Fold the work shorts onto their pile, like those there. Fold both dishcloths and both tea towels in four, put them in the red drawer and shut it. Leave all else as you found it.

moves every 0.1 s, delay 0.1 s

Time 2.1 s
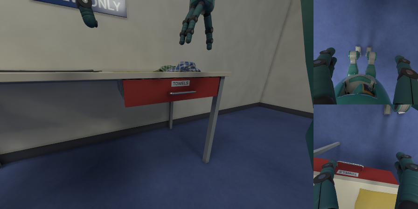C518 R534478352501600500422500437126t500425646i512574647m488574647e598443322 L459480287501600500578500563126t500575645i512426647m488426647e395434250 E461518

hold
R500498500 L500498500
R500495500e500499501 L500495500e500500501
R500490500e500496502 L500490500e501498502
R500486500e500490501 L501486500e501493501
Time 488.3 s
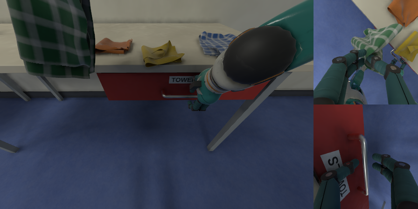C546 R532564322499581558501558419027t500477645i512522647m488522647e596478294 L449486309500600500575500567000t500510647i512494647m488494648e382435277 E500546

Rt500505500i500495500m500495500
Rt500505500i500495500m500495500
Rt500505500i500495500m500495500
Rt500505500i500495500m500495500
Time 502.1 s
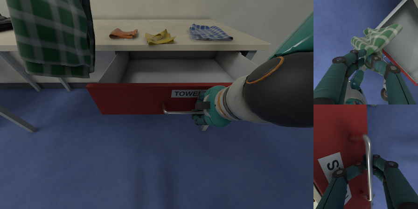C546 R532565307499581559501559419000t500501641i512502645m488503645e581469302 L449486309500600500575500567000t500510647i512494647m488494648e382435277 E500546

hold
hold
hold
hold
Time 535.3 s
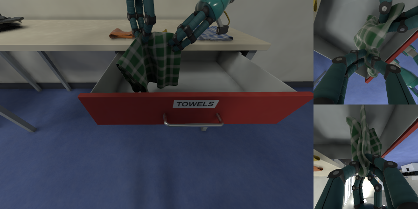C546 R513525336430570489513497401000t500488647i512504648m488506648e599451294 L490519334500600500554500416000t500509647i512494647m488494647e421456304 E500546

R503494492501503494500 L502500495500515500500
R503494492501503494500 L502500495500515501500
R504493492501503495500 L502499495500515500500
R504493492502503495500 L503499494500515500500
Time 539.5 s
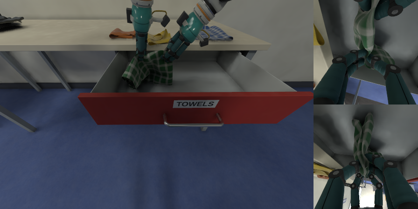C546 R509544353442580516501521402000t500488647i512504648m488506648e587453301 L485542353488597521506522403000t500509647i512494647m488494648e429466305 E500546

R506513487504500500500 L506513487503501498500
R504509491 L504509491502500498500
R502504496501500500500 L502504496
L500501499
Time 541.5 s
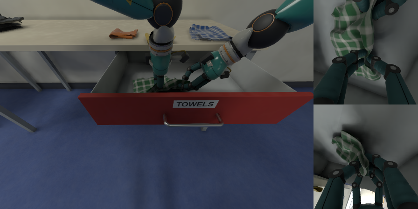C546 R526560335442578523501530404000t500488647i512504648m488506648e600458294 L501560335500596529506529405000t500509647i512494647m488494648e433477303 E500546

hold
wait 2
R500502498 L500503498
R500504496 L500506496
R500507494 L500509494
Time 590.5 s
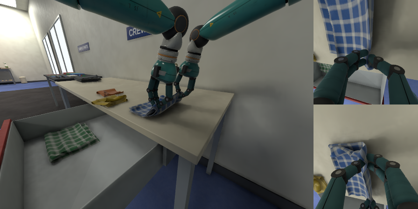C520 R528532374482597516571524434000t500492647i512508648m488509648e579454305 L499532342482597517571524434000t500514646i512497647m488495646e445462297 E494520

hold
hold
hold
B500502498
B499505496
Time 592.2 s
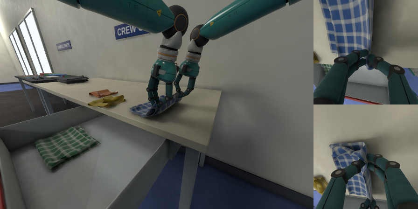C520 R528532374482597516571525434000t500492647i512508648m488509648e579455305 L499532342482597517571524434000t500514646i512497647m488495646e445462297 E494520

B497532472
B497533471
B497535470
B496537469
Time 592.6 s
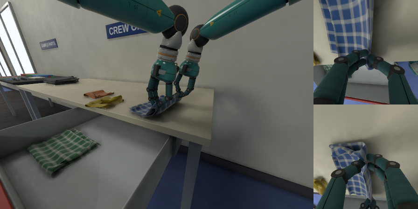C520 R528532374482597516571525434000t500492647i512508648m488509648e579455305 L499532342482597517571524434000t500514646i512497647m488495646e445462297 E494520

B496537469
B496538468
B496539467
B497539467
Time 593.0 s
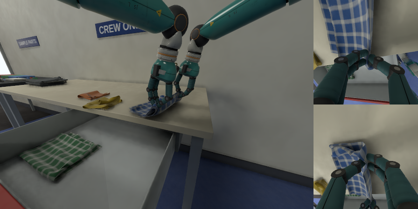C520 R528532374482597516571524434000t500492647i512508648m488509648e580455305 L499532342482597517571524434000t500514646i512497647m488495646e445462297 E494520

B497539467
B496539467
B496539467
B496539467
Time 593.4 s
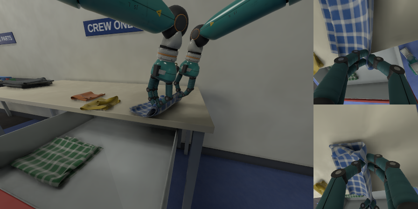C520 R528532374482597516571524434000t500492647i512508648m488509648e580455307 L499532342482597517571524434000t500514646i512497647m488495646e446462296 E494520

B496538467
B497538468
B497538469
L500500500 B496537469
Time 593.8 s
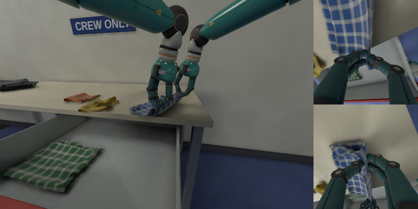C520 R528532374482597516571525434000t500492647i512508648m488509648e580455307 L499532342482597517571524434000t500513646i512497647m488495646e446462297 E494520

B496535469
B497534471
B497533472
B497532473
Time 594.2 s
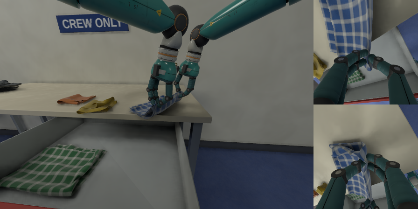C520 R528532374482597516571525434000t500492647i512508648m488509648e580455307 L499532342482597517571524434000t500513646i512497647m488495646e446462297 E494520

B497530475
B497528476
B497526478
B497524479
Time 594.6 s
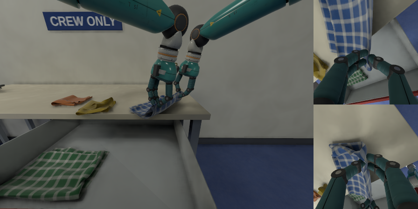C520 R528532374482597516571524434000t500492647i512508648m488509648e580455306 L499532342482597517571524434000t500513646i512497647m488495646e446462297 E494520

B498522481
B498520483
B498518485
B498516487
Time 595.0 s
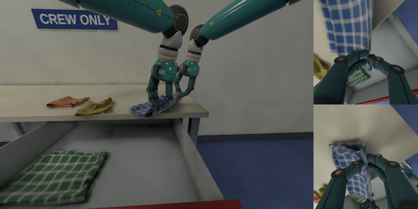C520 R528532374482597516571524434000t500492647i512508648m488509648e580455306 L499532342482597517571524434000t500513646i512497647m488495646e446462297 E494520

B498514488
B499511491
B499508493
B499505495
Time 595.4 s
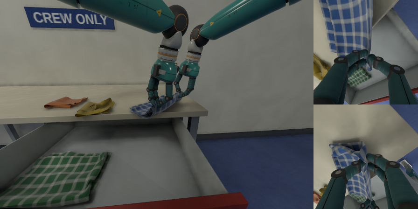C520 R528532374482597516571524434000t500492647i512508648m488509648e580455305 L499532342482597517571524434000t500513646i512497647m488495646e445462297 E494520

B500503497
hold
hold
hold
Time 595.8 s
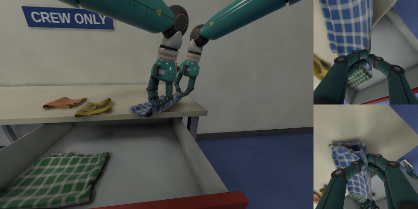C520 R528532374482597516571524434000t500492647i512508648m488509648e580455305 L499532342482597517571524434000t500513646i512497647m488495646e445462297 E494520

hold
hold
hold
R501501495501502501500 L498501498501502501500
R501501489502505501500 L495501495502505501500
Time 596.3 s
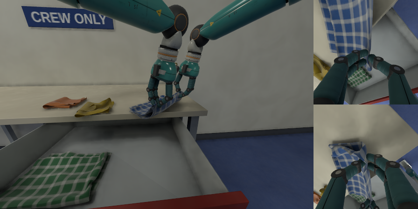C520 R528532374482597516571525434000t500492647i512508648m488509648e580455305 L499532342482597517571525434000t500513646i512497647m488495646e445462297 E494520

R502501483502509502500 L493501492502508502500
R502502479503511503500 L490503490503510503500
R501503478504511503500 L489503490504511503500
R500503477503511502500 L489503491503511503500
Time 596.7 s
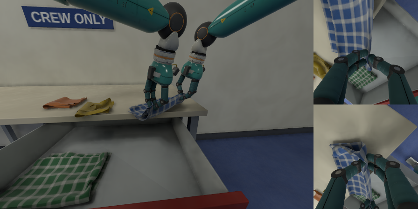C520 R529533366481595524560530426000t500492647i512508648m488509648e587450302 L496533339481595524561530426000t500513646i512497647m488495646e440460297 E494520

R499503477503512502500 L489504491503511503500
R498504477504512503500 L488504491504511503500
R497504478504511503500 L487504493504512503500
R496504478503511502500e501491497 L487504494504512503500
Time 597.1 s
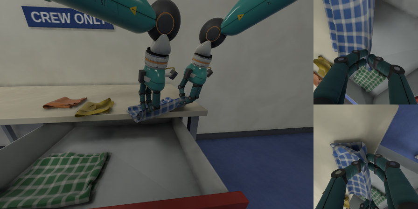C520 R528534355482592534544538419000t500492646i512508648m488509648e592444298 L490534335482592534543538418000t500513645i512497647m488495646e431458296 E494520

R494506478503512502500 L487505494504511502500
R493506479504512502500 L487505494504511502500
R493507479505512502500 L487506495505511502500
R493508479505511502500 L487508495505511501500
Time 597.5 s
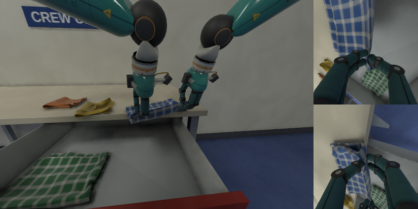C520 R526536347486590542530544415000t500492646i512508648m488509648e592443298 L485536332486590542529544415000t500513645i512497647m488495646e425458295 E494520

R491511479504511501500 L486511496505511502500
R490514480505511501500e485513510 L486514497505510502500
R490517483505509501500e485515510 L486517496505508501500
R490520485505507501500e483520511 L487519495505507501500
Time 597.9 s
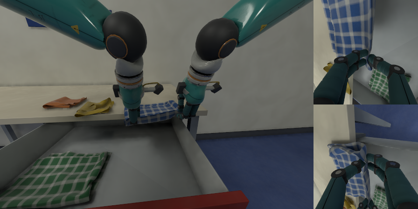C520 R521543337492586551514552416000t500492646i512508648m488509648e586449302 L478543331492585552513552416000t500513645i512497647m488495646e416460293 E494520

R489522488505505501500 L489522494504505501500
R490526488504504501500 L489527491504503500500
R492522489504502501500 L491522491505502500500
R494524486503501500500 L494524488503501500500
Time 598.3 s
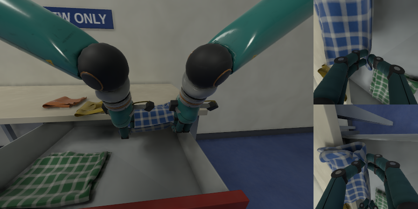C520 R517552332494582557509558419000t500492646i512508648m488509648e580460306 L474552327494581558508558419000t500513645i512497647m488495646e412467292 E494520

R496523484502501500500e488521504 L496523485502500501500
R498522483e490520502 L497522483
R499520481499500500500e494517501 L498520481498500500500
R500518480496500500500e496512501 L499517480496500499500
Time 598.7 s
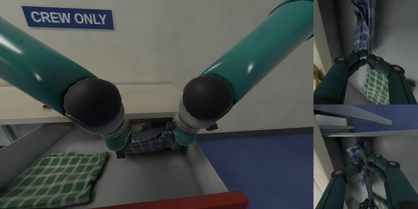C520 R515562324494581558508559419000t500492646i512508648m488509648e575470307 L473563320494581558508558419000t500513645i512497647m488496646e413475291 E494520

R501512484496500500500e498508500 L500511484496500499500
R501507488497500499500 L500508488497500500500
R500503495 L500503494
R500501499499500500500
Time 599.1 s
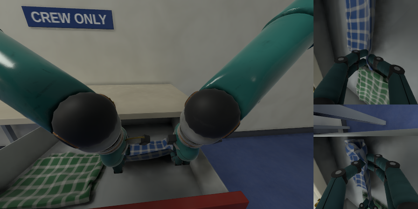C520 R515566319495583555508555417000t500492646i512508648m488509648e574472307 L473566315495583555508555417000t500513645i512497647m488496646e413478291 E494520

hold
hold
hold
R499502496498500500500 L499502496497500500500
R498504492495500500500 L497504492495500500500
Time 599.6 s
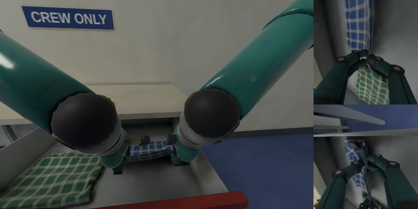C520 R515566319495584554508555417000t500492646i512508648m488509648e574472307 L473566314495583555508555417000t500513645i512497647m488496646e413478291 E494520

R496507488492500499500 L495507488493500499500
R495508485490500499500 L495509485490500499500
R495509483489500499500 L495510484489500499500
R496510483489500499500e494500501 L496510484489500499500
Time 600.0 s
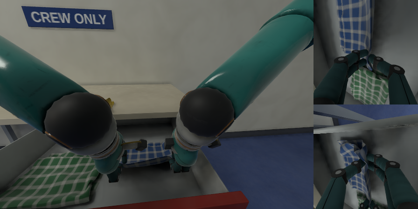C520 R514569314496589545509545411000t500492646i512508648m488509648e573473307 L471569309495589545509545411000t500513645i512497647m488496646e410478290 E494520

R496511484489500499500 L496511484488500499500
R497510486489500499500 L496510486488500499500
R498508489491500499500 L497508489491500499500
R499506493494500499500 L499506492494500499500
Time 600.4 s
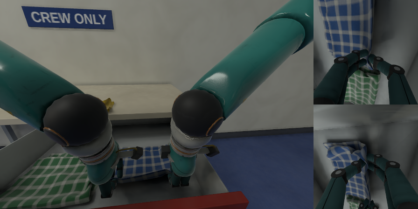C520 R512574306497596529509529405000t500492646i512508648m488509648e571474308 L469574302497596529510529405000t500513645i512497647m488496646e408478289 E494520

hold
R500501499499500500500
hold
hold
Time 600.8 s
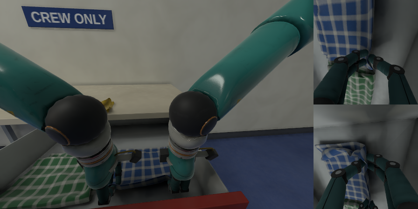C520 R512576304498597524509524403000t500492646i512508648m488509648e570474308 L469575300498597524510524403000t500513645i512497647m488496646e407478289 E494520

R500500500498500500500t500510495i500491496m500491495 L500501500497500500500t500492496i500506497m500504498
R500501499496500500500t500500497i500500497m500500497 L500501499495500500500t500499498i500496499m500495500
R501501499495500500500t500488499i500511498m500510498 L500501499495500500500t500507500i500484500m500485501
R501501499495500500500t500484500i500514499m500513499 L500501499495500499500t500510501i500481501m500483501
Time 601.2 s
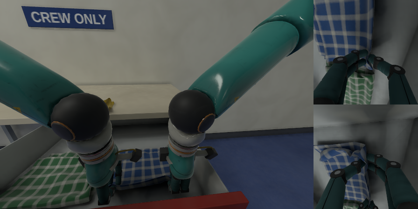C520 R512576304498598519509519402004t500489645i512510646m488511646e571474308 L469576299498598518510519402005t500514644i512493646m488491646e408478289 E494520

R500500499495500499500t500486500i500513500m500512500 L500500499495500499500t500510501i500484501
R499499499495500499500t500493500 L500499499495500500500t500505500i500492500e502494502
R499499498495499500500t500498500i500503500e498495501 L500499498496500500500t500502500e502495502
R500500498495499500500m500501500 L501500497495500499500e500497501
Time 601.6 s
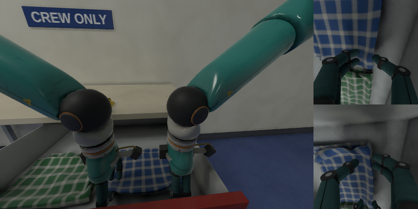C520 R512576303499599512510512401029t500476645i512522646m488522646e571473308 L469576299499599512510512401028t500523645i512478647m488478647e408476289 E494520

R500500498495500500500 L500500497495500499500
R500499498495500500500 L500499498496500500500
L500499499497500500500
hold
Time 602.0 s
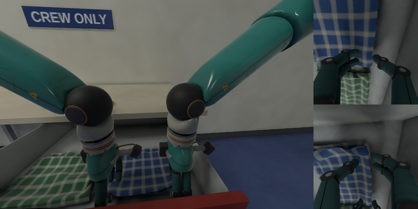C520 R512575302499600505510505401030t500476645i512523646m488523646e571471308 L469575297499600506510506401029t500524645i512478647m488478647e408475290 E494520

hold
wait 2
R501500499
hold
R501501500500500499500
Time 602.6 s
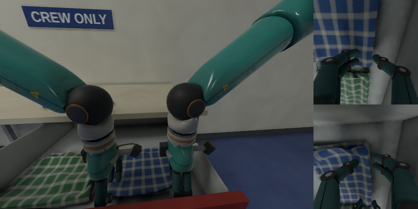C520 R512575302499600505510505401030t500476645i512523646m488523646e571471308 L469575297499600505510505401029t500524645i512478647m488478647e408475290 E494520

hold
hold
hold
R500493498499500500500 L500493498499500500500
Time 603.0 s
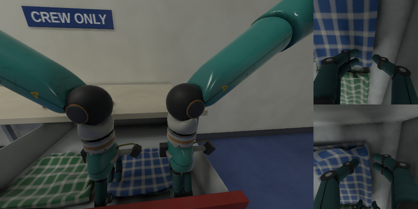C520 R512576302500600505510505401030t500476645i512523646m488523646e571471308 L469575297499600505510505401029t500524645i512478647m488478647e408475290 E494520

R500484497498500500500 L500485497
R500475498 L500476499499500500500
R499470500e504476499 L500470500
R499467502e504473498 L499466503
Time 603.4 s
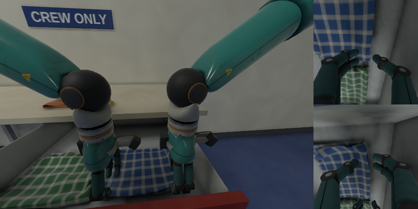C520 R512566301500600503510503401030t500476645i512523646m488523646e573464308 L469565297500600504510504401029t500524645i512478647m488478647e406468289 E494520

R499467504e505476497 L498467504
R498467506e506478497 L498468505
R497468507e504479496 L498468506
R497469509e504480496 L497468509
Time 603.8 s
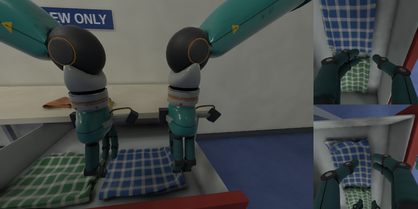C520 R511551303500600503510503401030t500476645i512523646m488523646e575454306 L468551299499600503510503401029t500524645i512478647m488478647e403458287 E494520

R496468512e503481496 L496468512
R495471513e502483496 L494472513499500500500
R494470515 L495470516
R495478512 L496477513
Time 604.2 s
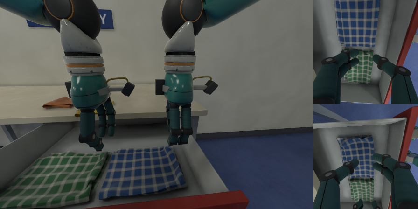C520 R509538309499600503510503401030t500476645i512523646m488523646e576446304 L466537305500600504510504401029t500524645i512478647m488478647e400450284 E494520

R498488508 L497488507
R498493505 L498493505
R499498501
hold
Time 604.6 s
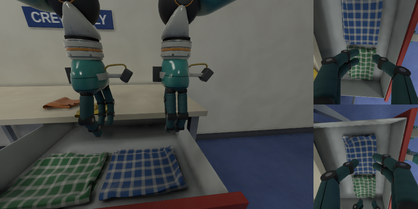C520 R508534311500600503510503401030t500476645i512523646m488523646e576445304 L465534307500600503510503401029t500524645i512478647m488478647e399448283 E494520

hold
R500497502 L499496502500497500500t500507500i500492500m500492500
R499494504 L497493505499493499500
R498490507499500500500 L494489509499489498500t500506500i500494500
R497488509 L493487511499485498500
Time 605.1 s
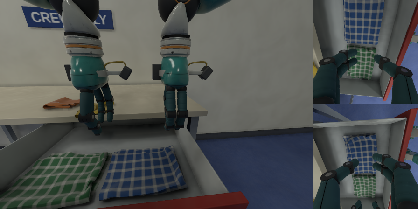C520 R508532312500600503510503401030t500476645i512523646m488523646e576444304 L464532309500600502517502402041t500529646i512471647m488471647e398447282 E494520

R497487509499500500500 L492485513499484499500
R497488509 L491486514498485499500
R497489510499500500500 L491488514498485498500
R497490510 L491489515499484498500
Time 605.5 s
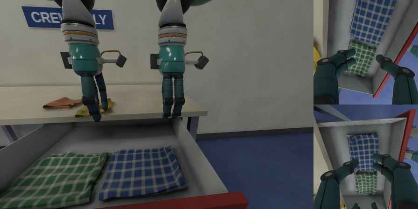C520 R507527316500600501510502401030t500476645i512523646m488523646e576442303 L461526314502600501537500407044t500531646i512470647m488470647e396446280 E494520

R497491510 L489490516499484499500e499493497
R497492510499500500500 L489492516499484499500e499496498
R497492511 L489493516499484498500e498498498
R497494511 L489495517499485498500e499499499
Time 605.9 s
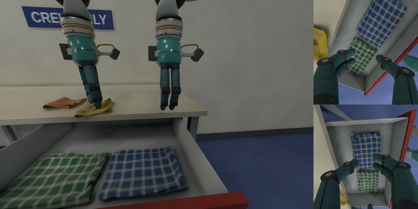C520 R505522321500600500510500400030t500476645i512523646m488523646e574442304 L456521322505600499562496421044t500531646i512470647m488470647e395444279 E494520

R497493512 L488494519499485499500e499500499
R497494511 L487495518499484499500
R496495511 L487495519499484498500
R497496512 L486496519499485498500
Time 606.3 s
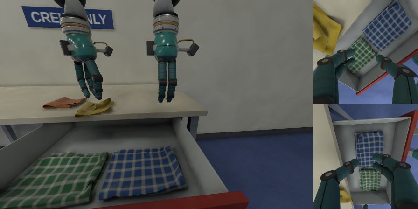C520 R504520326500600500510500400030t500476645i512523646m488523646e572442304 L451519330508600499578493438044t500531646i512470647m488470647e394444279 E494520

R497494513 L486496521499485499500
R496495512 L486496521499484499500
R496496512 L486496521499484498500
R497496513 L485497523499484498500
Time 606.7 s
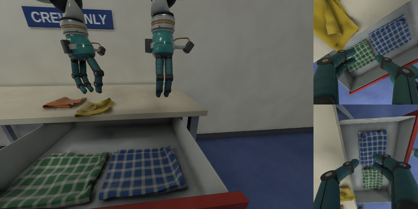C520 R503518331500600500510500400030t500476645i512523646m488523646e570442304 L445517338510599499589491456044t500531646i512470647m488470647e395445279 E494520

R497496513 L484498523499485499500
R497497514 L483498523499485499500
R497497514 L483498524499485498500
R496498514 L483498525499484499500
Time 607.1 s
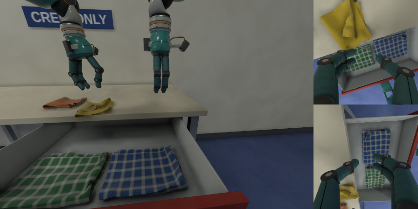C520 R501516337500600500510500401030t500476645i512523646m488523646e567443305 L438516348513599500597487479044t500531646i512470647m488470647e398448282 E494520

R496498514 L483498525499484499500
R497499514 L483499524499485499500
R497500510 L486500520499488499500
R498500506 L491500513500493499500
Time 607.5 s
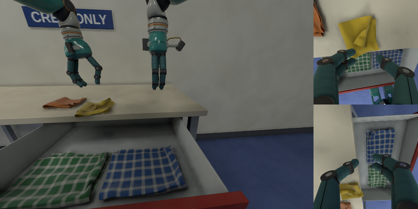C520 R499515344500600499510500401030t500476645i512523646m488523646e562445306 L430515360515599501599485506044t500531646i512470647m488470647e405452287 E494520

R499499503 L496499506501497500500
R500500501 L499500502
hold
L500500500
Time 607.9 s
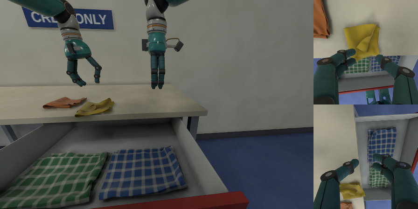C520 R499515345500600500510500400030t500476645i512523646m488523646e562445306 L428515363516599502598484510044t500531646i512470647m488470647e407453288 E494520

hold
B501502500
B502507500
B504512500
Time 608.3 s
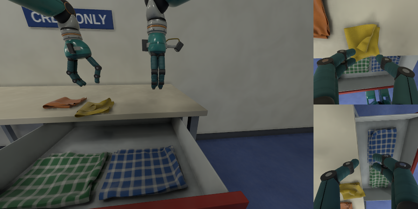C520 R499515345500600500510500400030t500476645i512523646m488523646e561445306 L428515363515599502598484510044t500531646i512470647m488470647e406453288 E494520

B505517500
B507522500
B508526500
B509528500
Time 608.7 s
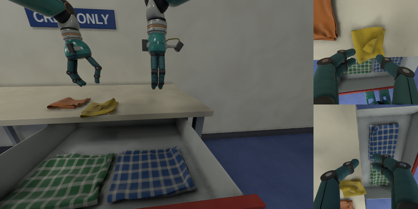C520 R499515345500600500510500400030t500476645i512523646m488523646e562445306 L428515363515599502598484510044t500531646i512470647m488470647e406453288 E494520

B510531499
B511534499
B511535500
B511536500
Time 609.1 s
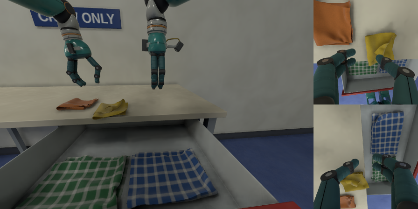C520 R499515345500600500510500400030t500476645i512523646m488523646e560445307 L428515363516599502598484510044t500531646i512470647m488470647e404453288 E494520

B511536500
B511535500
B511534500
B511533499
